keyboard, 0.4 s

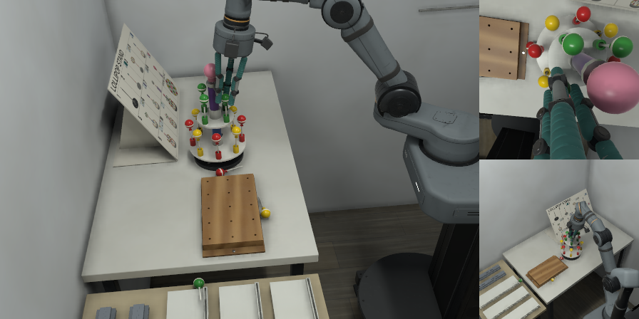R -68 689 1111, -19 98 -7, -82 -12 57, 24. Base. Camera 906, -3 63 78, 100 4 0

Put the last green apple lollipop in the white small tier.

> z15
